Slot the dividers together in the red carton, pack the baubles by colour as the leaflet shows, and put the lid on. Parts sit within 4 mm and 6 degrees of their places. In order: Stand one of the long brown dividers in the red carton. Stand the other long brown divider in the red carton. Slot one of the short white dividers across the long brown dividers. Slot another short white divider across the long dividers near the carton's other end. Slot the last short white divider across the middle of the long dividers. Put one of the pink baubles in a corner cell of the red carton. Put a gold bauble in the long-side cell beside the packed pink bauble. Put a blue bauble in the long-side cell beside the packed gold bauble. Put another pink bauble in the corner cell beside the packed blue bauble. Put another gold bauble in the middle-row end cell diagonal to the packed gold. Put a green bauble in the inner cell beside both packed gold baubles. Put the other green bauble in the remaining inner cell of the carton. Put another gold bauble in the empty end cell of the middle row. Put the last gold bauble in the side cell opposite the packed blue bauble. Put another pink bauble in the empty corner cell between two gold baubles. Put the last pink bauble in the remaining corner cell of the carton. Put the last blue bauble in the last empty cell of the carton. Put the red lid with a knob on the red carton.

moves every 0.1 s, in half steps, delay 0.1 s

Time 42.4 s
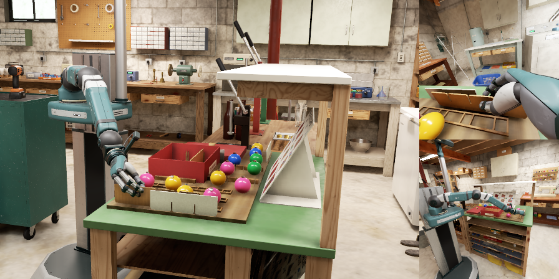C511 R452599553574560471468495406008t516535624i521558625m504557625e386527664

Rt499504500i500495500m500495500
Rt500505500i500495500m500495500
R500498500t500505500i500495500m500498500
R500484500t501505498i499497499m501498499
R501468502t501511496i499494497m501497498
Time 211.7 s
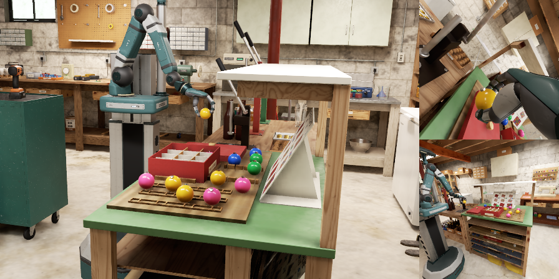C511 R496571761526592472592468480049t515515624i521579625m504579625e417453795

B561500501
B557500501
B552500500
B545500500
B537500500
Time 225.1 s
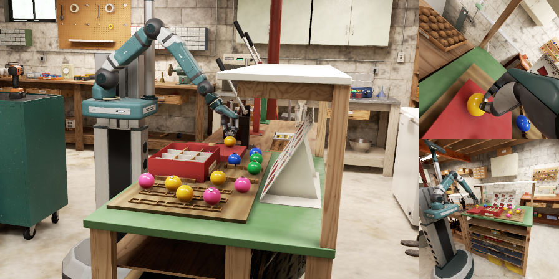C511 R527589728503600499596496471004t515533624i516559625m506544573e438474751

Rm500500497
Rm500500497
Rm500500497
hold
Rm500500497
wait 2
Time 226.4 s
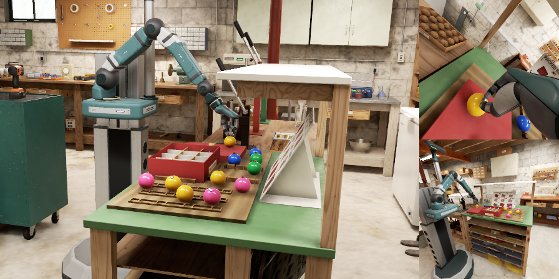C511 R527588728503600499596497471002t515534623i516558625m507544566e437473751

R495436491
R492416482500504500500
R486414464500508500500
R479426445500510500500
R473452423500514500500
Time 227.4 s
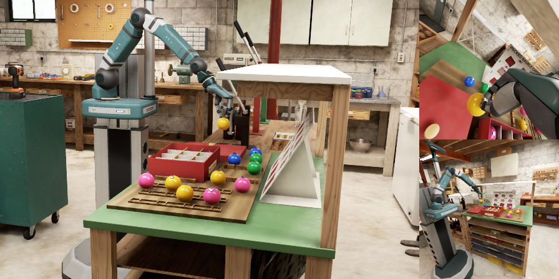C511 R516564697503600499587497451002t515534623i516558625m507544566e423464744

R460500401500518500500
R460500401500518500500
R460500401500518500500
R462500404499516498500
R465500414497514499500
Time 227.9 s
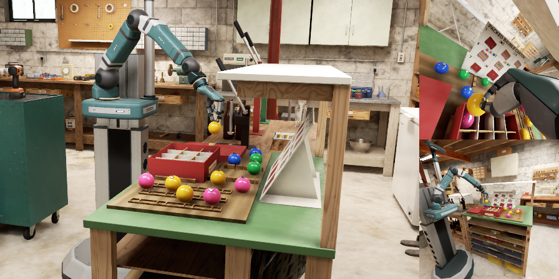C511 R506564671502600498578497437002t515534623i516558625m507544566e421467734

R471504427498512501500
R476528444500510500500
R483554459
R488578472500504500500
R493592483
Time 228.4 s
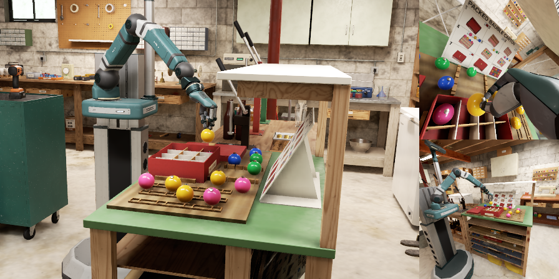C511 R500572655502600498572497430002t515534623i516558625m507544566e423475725

R495592491499502498500
R498578497
R497556499
R497534499
R497516499
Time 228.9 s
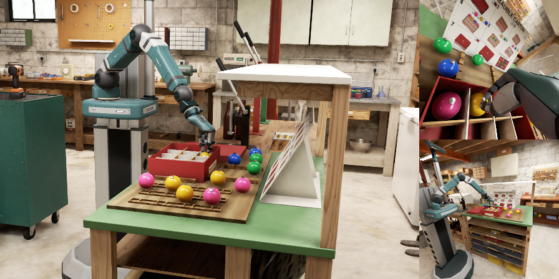C511 R499593654502600498571497429002t515534623i516558625m507544566e428484719

R500504500
hold
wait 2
R498498501t500502500i500498500
R497496502t501500500i500499500
R498480501t500498500i500502500
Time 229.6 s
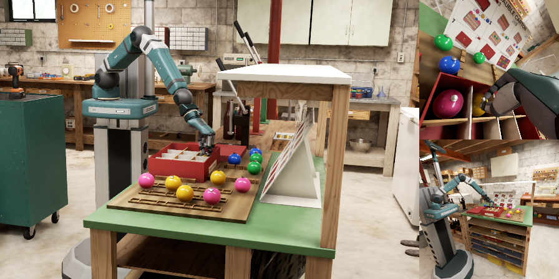C511 R499594654503600498571497429002t515534624i516558625m507544566e428484719

R501462502t500496500i500504500
R510436508500498500500
R521418520500494500500i500504500m500500502
R543426537500490500500t500498500i499504500m500501503
R565446555500486500500m500501504
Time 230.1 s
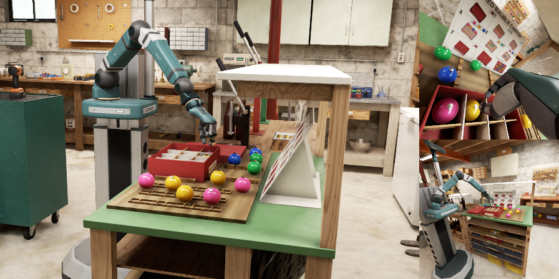C511 R503579657503600497573496431008t515530624i516562625m507544567e426476726

R579472563500484500500t500498501m500501504
R584492567500482500500m500500502
R585502568500482500500i500501500m500500502
R586504570500482500500m500500502
R584510571500484500500
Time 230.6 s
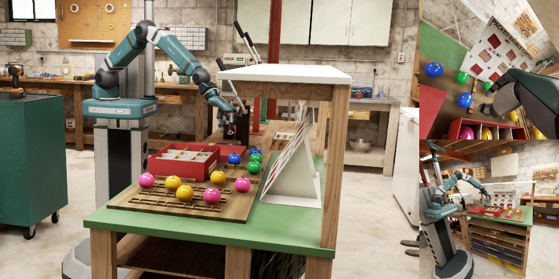C511 R524574674502600498583497444012t515528625i515566625m507545571e434480732

R584516571502484499500
R583524569500484500500m499499501
R579534567499486498500
R568550560501488497500m500499501
R556562548499490498500
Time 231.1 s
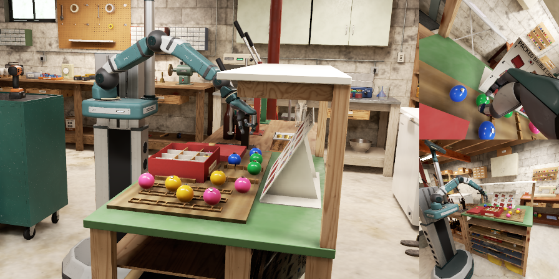C511 R546581692503600498590497457012t515528625i515566625m506544573e447492737

R534560531499494498500m500500501
R516548516
R504526507
R501508502
R500500500500500500500
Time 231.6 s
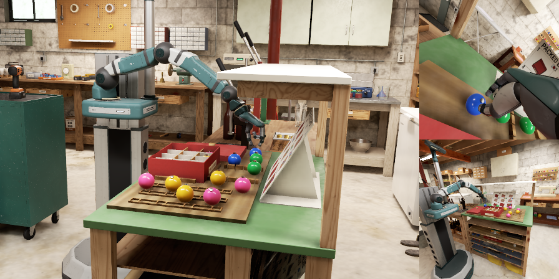C511 R553593698503600499592497460012t515528625i515566625m506544574e451501738

hold
R498500501
hold
hold
hold
R502508499t500506500i500496501
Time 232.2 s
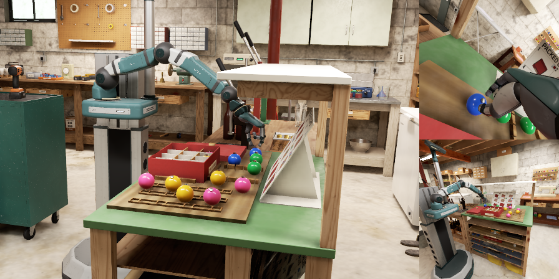C511 R553593698503600499592497460012t515528625i515566625m506544574e451501738

R503514498
R503514498t500506500i500495500
R502508499t500506500i501493500
Rt500505500i501493500
R498504501t500500499i501493500
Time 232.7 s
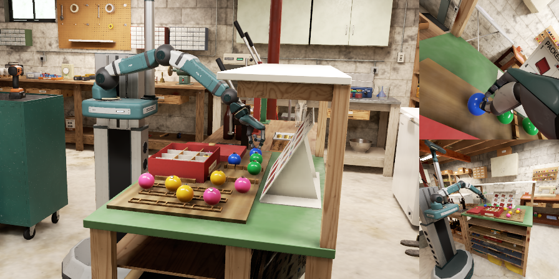C511 R553595698503600499592497460003t515534625i516561626m506544574e452503737

Rt500504498i500495498
Rt501507498i501493497m500500497
hold
Rm500500497
Rm500500497
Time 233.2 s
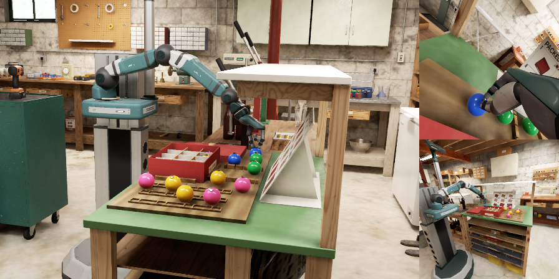C511 R553595698503600499592496460002t515535625i516558626m506544572e452503737

hold
Rm500500497
hold
Rm500500497
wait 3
R500504500
R500502500
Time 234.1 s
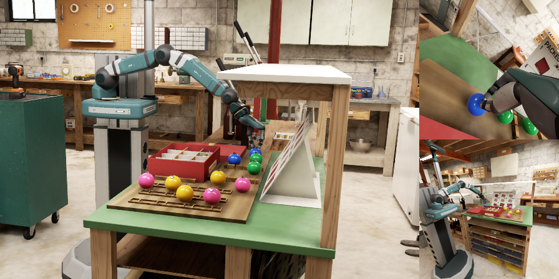C511 R553595698503600499592496460001t515535625i516558626m506544567e452503737

R498498501
R498482501
R500460500
R499430498
R496410498
R494398494
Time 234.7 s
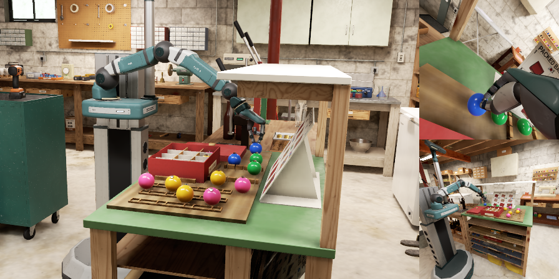C511 R553584698503600498592496460001t515535625i516558626m506544567e449495739

R489400490500502500500
R483414482500504500500
R476434475501504502500
R464464463501508502500
R452488450500510500500
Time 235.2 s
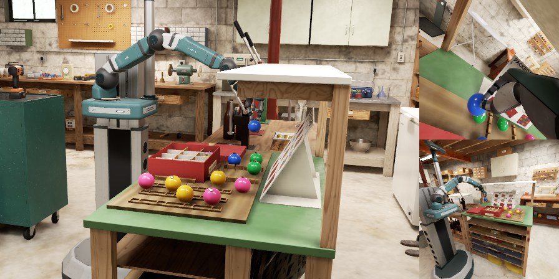C511 R549562693503600498590497457001t515535625i516558626m506544567e442484738

R439498436500512500500
R429500428500514500500
R427500424500516500500
R426500423500516500500
R425500421501516502500
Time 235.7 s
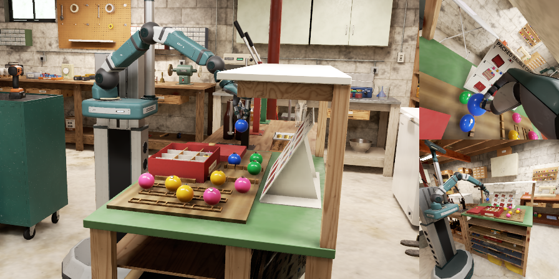C511 R531561675503600498584496446001t515535625i516558626m506544567e433478733

R424500422501516502500
R424500422500518500500
R425498421500518500500
R426500423500516500500
R427500424500516500500
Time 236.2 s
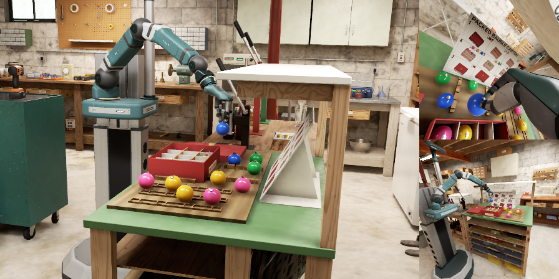C511 R511561654503600498574497433001t515535625i516558626m506544567e425476726

R436502435500514500500
R448508447500510500500
R460536461498508501500
R472564472500506500500
R483586482
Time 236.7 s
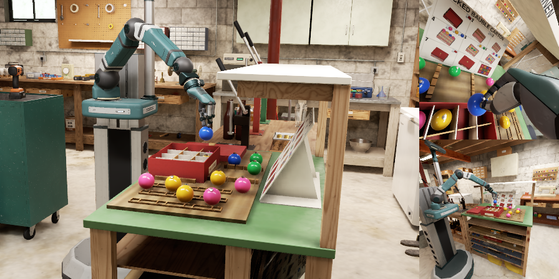C511 R498567639502600497566497425001t515535625i516558626m506544567e422479719

R488598488500502500500
R493594492
R496582498
R497558499
R498534501
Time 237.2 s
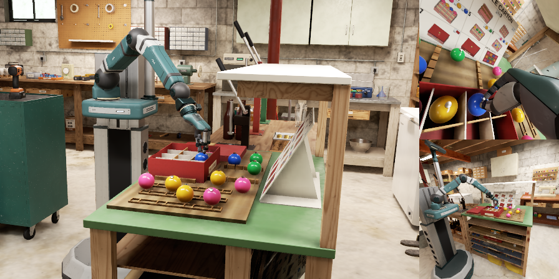C511 R496591637502600498565497424001t515535625i516558626m506544567e426489713

R500516500
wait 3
R498500501500500500500
hold
hold
R498498501t500505499i500495499
R498494501t500502500i500498500
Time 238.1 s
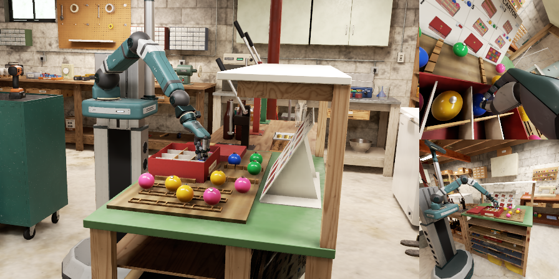C511 R495594637502600498565497424001t515535625i516558626m506544567e426490712

R498484501t500499500i500501500
R501470497t500497500i500503500
R503456482500502500500t500495499i500505499
R506450464t500492499i499508499m500499503
R507462461500502500500t500495500i499506500m500498504
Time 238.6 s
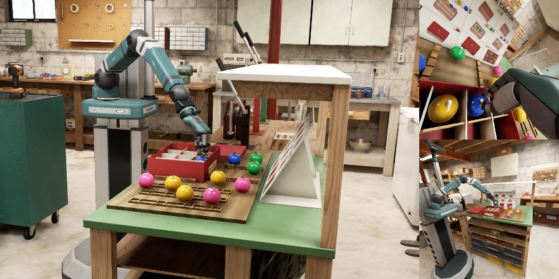C511 R496586635502600497564497423006t515532625i516562626m506544566e425489713

R506478466500502500500t500497500i499503500m500499504
R502490480m500499503
Rm500500502
Rm500500502
hold
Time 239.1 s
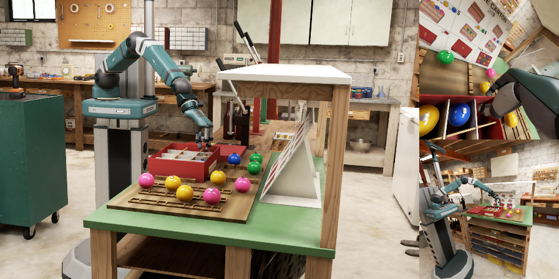C511 R497582629502600497563497423012t515528624i515566625m506542572e425491711

Rm500501502 B500500499
B500500492
B500500479
R496500498m500501501 B500500464
B500500451
B500500441
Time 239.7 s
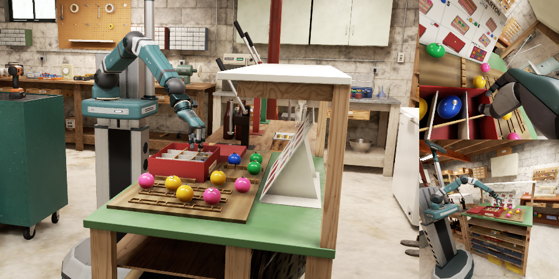C511 R484582620501600497557497418012t515528624i515566625m506543574e418491707

R498498501 B500500434
R497498499500502500500 B500500430
B500500429
B500500431
R501500502500500500500 B500500437
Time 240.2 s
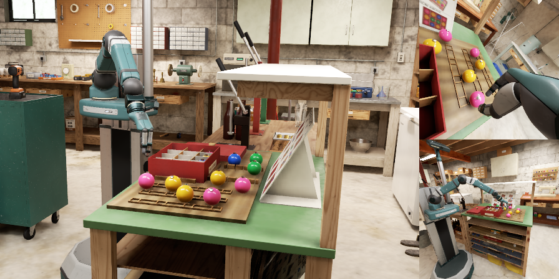C511 R438582599501600497533497406012t515528624i515566625m506544574e396490700

B500500446
B500500458
R503500501 B500500472
B500500486
R503500501 B503500500
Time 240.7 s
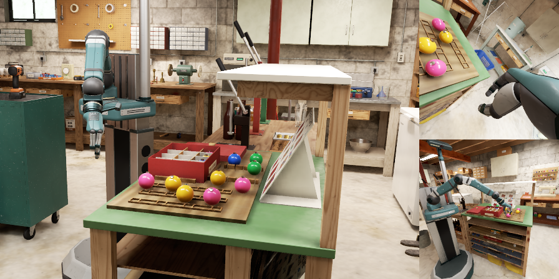C511 R408582592501600497518497402012t515528624i515566625m506544574e385491699

B510500512
B519500523
R499502498 B527501533
B535501543
B543502550
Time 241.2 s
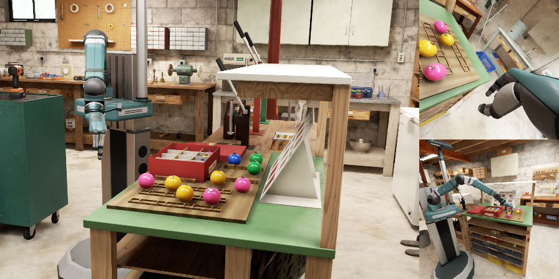C511 R417582588501600497525497403012t515528624i515566625m506544574e386491691

R499500498500500500500 B549503558
B555503565
R503500501 B560504569
B563504574
B566505576
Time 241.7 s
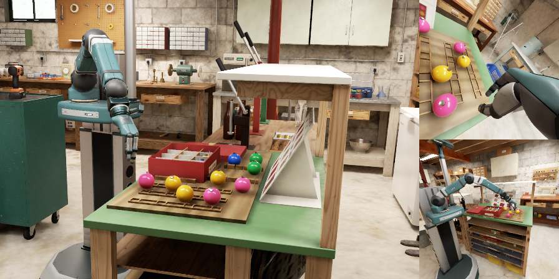C511 R447582578502600497548497412012t515528624i515566625m506544574e392491669

B567505578
B567505578
B566505576
B564505575
B561504570
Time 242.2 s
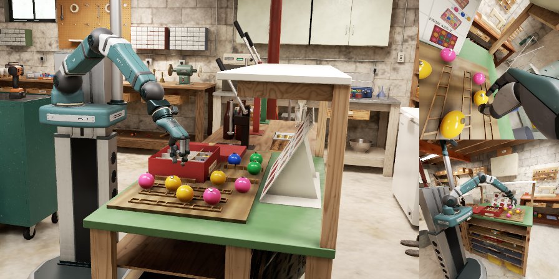C511 R486582576502600498572497430012t515528624i515566625m506544574e406491647

B556504563
B550503558
B544503551
B536502542
B528502532
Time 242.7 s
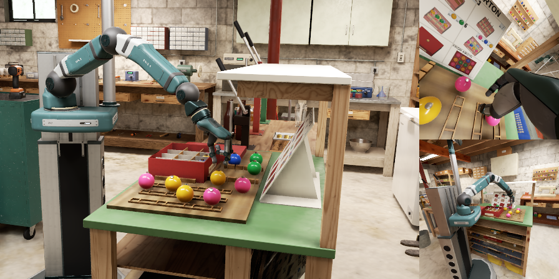C511 R515582582503600499586497449012t515528624i515566625m506544574e420491634

R497498499 B520501522
B512501512
R496498498
R498498501
hold
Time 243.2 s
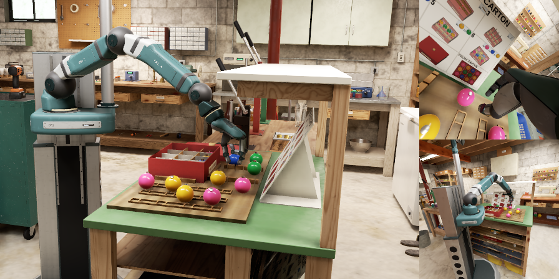C511 R522582582503600499588497453012t515528624i515566625m506544574e423490630

hold
hold
hold
hold
hold
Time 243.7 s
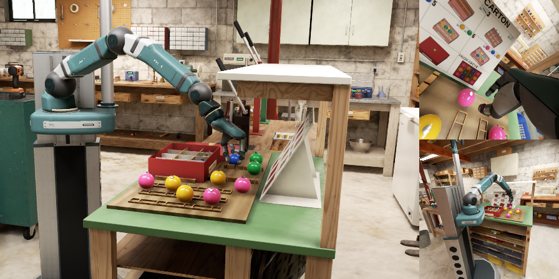C511 R522582583503600499589497454012t515528624i515566625m506544574e423490631

hold
R509508504 B500500500
R520518507500498500500
R531532509500496500500
R535542512500496500500
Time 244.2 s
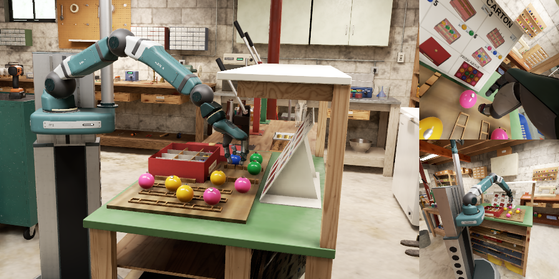C511 R525585585503600499589497455012t515528624i515566625m506544574e426496631

R526540508
R514530504499498498500
R504516502
hold
hold
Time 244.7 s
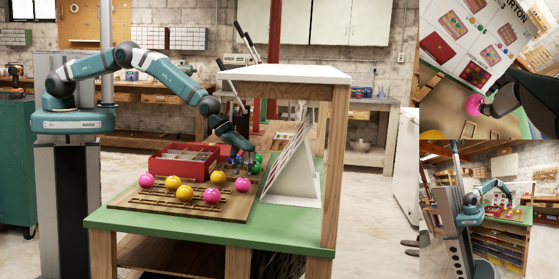C511 R530593586503600499590497456012t515528624i515566625m506544574e429502630

R500500500
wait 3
R502506499t500505500i500495500
R503514501
R503514501t500505500i500495500
R500508500t500505500i501495500
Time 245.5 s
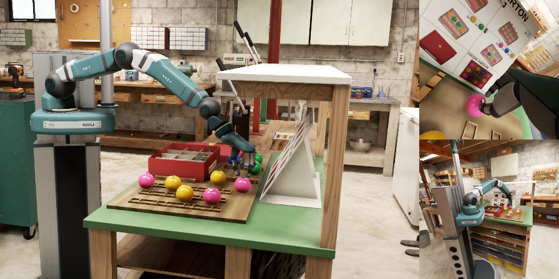C511 R530595586503600499590497456007t515531624i515562625m506544574e430504630

R499504498t500504500i501495500
Rt500502500i501495500
R500504500i500498500
Rt500505498i500495498m500500499
Rt501506498i501495498m500500497
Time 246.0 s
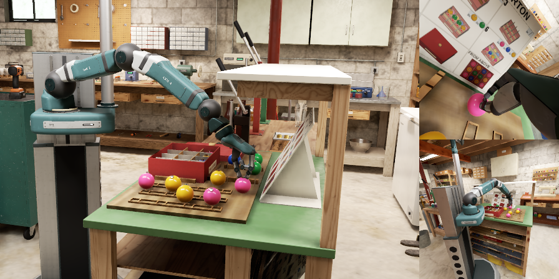C511 R530595586503600499590496456003t515533625i516559626m506544574e430504630

hold
Rm500500497
Rm500500497
hold
Rm500500497
hold
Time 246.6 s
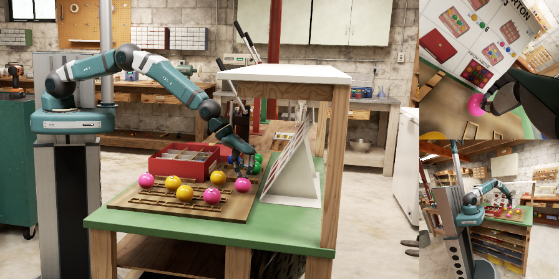C511 R530595586503600499590496456002t515534624i516558626m507544568e430504630

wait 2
R500502500
R500500500
R500496500
R498478501
R498456501
R498428501
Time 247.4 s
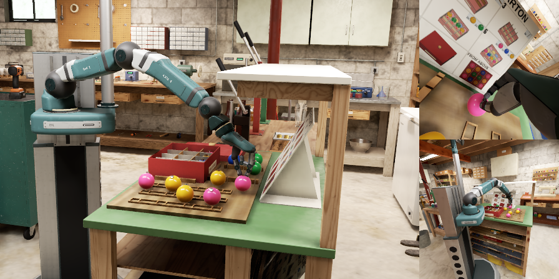C511 R530591586503600499590496456002t515534624i516558625m507544567e429501631

R497406502
R492396507
R486392511
R480394517
R473400525501498502500
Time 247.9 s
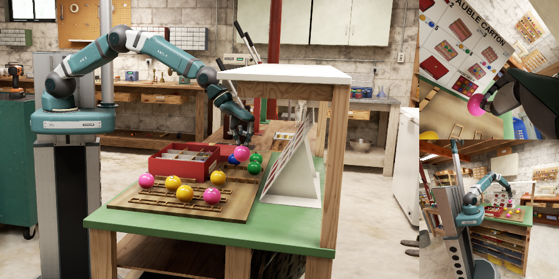C511 R527563589504600499590496457002t515534624i516558625m507544567e422485635

R458416539501496502500
R441436554500496500500
R428464563500494500500
R422488572501494502500
R420498573502494503500
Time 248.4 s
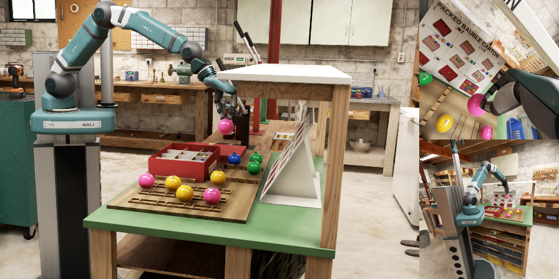C511 R511549603504600498592496460002t515535624i516558625m507544567e406465644

R422500572501494502500
R433502563501494502500
R448510549501494502500
R465536535
R476566526
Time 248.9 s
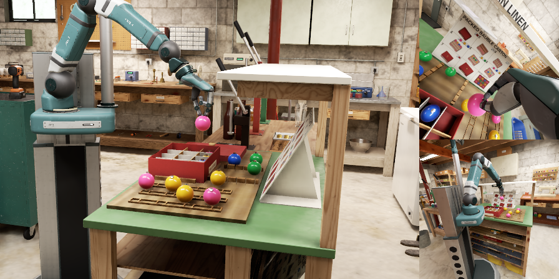C511 R494552618504600498594496465001t515535624i516558625m507544567e393456652

R485590518501498502500
R490602511
R492608507
R494606506
R497598502
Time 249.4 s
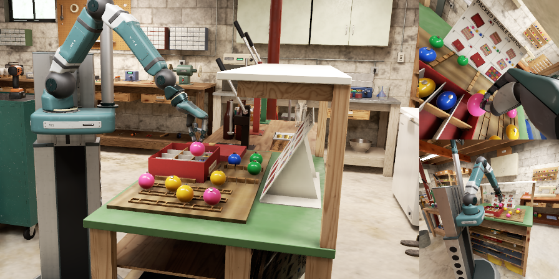C511 R491579621503600499594497466001t515535624i516558625m507544567e405463648

R498584501500500500500
R498560501
R500536500
R500516500
hold
